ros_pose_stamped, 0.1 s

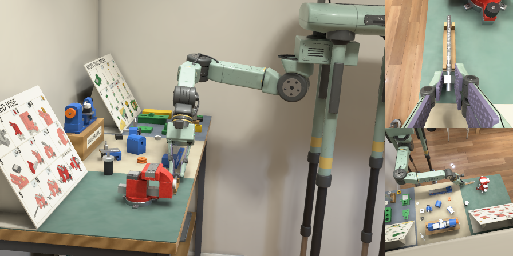R 590 466 830, -1 57 -82, 100 1 0, 18. Base. Camera 412 2022 1355, 9 -97 -24, -99 -10 4
pose: {position: {x: 0.5899, y: 0.4662, z: 0.8298}, orientation: {x: -0.671, y: -0.678, z: -0.210, w: 0.213}}
gripper: {position: 0.0177}
base: {forward: 0.0000, left: 0.0000, turn_left: 0.000}

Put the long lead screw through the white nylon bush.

pose: {position: {x: 0.5865, y: 0.4674, z: 0.8518}, orientation: {x: -0.685, y: -0.667, z: -0.208, w: 0.208}}
gripper: {position: 0.0000}
